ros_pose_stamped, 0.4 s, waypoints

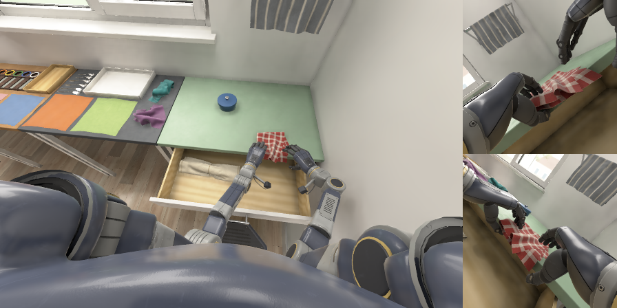R 493 -232 825, 49 31 -82, 70 43 57, 79, tips 15 0 125, 21 94 125, 4 94 126, -13 94 122, -27 95 107. L 527 -103 804, 66 -24 -71, -66 24 -71, 42, tips 16 -20 124, 21 -77 126, 5 -78 125, -12 -75 121, -28 -77 109. Base. Head 7 60. Camera 98 6 1506, 49 6 -87, 12 -99 0
right_pose: {position: {x: 0.4933, y: -0.2318, z: 0.8250}, orientation: {x: 0.464, y: 0.833, z: 0.264, w: 0.144}}
right_gripper: {position: 0.0790}
right_thumb: {thumb_x: 0.0148, thumb_y: -0.0001, thumb_z: 0.1247}
right_index: {index_x: 0.0210, index_y: 0.0935, index_z: 0.1254}
right_middle: {middle_x: 0.0039, middle_y: 0.0941, middle_z: 0.1256}
right_ring: {ring_x: -0.0127, ring_y: 0.0944, ring_z: 0.1219}
right_little: {little_x: -0.0274, little_y: 0.0946, little_z: 0.1072}
left_pose: {position: {x: 0.5265, y: -0.1031, z: 0.8040}, orientation: {x: -0.530, y: 0.757, z: -0.314, w: 0.218}}
left_gripper: {position: 0.0421}
left_thumb: {thumb_x: 0.0164, thumb_y: -0.0204, thumb_z: 0.1244}
left_index: {index_x: 0.0211, index_y: -0.0771, index_z: 0.1256}
left_middle: {middle_x: 0.0045, middle_y: -0.0779, middle_z: 0.1251}
left_ring: {ring_x: -0.0121, ring_y: -0.0753, ring_z: 0.1213}
left_little: {little_x: -0.0276, little_y: -0.0773, little_z: 0.1093}
base: {forward: 0.0000, left: 0.0000, turn_left: 0.000}
head: {pan: 0.119, tilt: 1.049}

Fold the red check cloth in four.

right_pose: {position: {x: 0.4932, y: -0.2317, z: 0.8251}, orientation: {x: 0.464, y: 0.833, z: 0.264, w: 0.144}}
right_gripper: {position: 0.0787}
right_thumb: {thumb_x: 0.0149, thumb_y: -0.0001, thumb_z: 0.1247}
right_index: {index_x: 0.0210, index_y: 0.0933, index_z: 0.1253}
right_middle: {middle_x: 0.0039, middle_y: 0.0943, middle_z: 0.1256}
right_ring: {ring_x: -0.0126, ring_y: 0.0938, ring_z: 0.1218}
right_little: {little_x: -0.0274, little_y: 0.0955, little_z: 0.1071}
left_pose: {position: {x: 0.5219, y: -0.1020, z: 0.8069}, orientation: {x: -0.530, y: 0.757, z: -0.315, w: 0.219}}
left_gripper: {position: 0.0395}
left_thumb: {thumb_x: 0.0153, thumb_y: -0.0220, thumb_z: 0.1238}
left_index: {index_x: 0.0211, index_y: -0.0734, index_z: 0.1251}
left_middle: {middle_x: 0.0040, middle_y: -0.0758, middle_z: 0.1250}
left_ring: {ring_x: -0.0122, ring_y: -0.0733, ring_z: 0.1213}
left_little: {little_x: -0.0277, little_y: -0.0751, little_z: 0.1094}
